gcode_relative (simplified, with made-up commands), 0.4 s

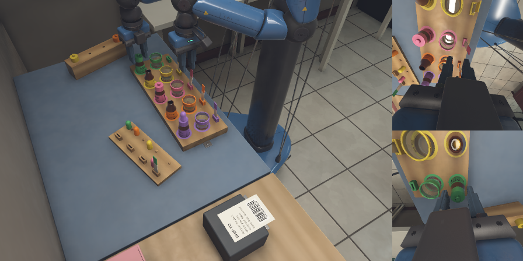R 435 -49 91, 0 0 -100, 95 30 0, 39. L 310 120 144, 0 0 -100, -99 -16 0, 22. Base. Camera 555 880 792, -22 -60 -77, -94 34 0

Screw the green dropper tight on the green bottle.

T1 G91 G1 X0.3 Y0.1 Z-0.2 A0.0 B0.1 C46.0 S39.3
T2 G91 G1 X0.0 Y0.0 Z0.0 A0.0 B0.0 C0.0 S22.3
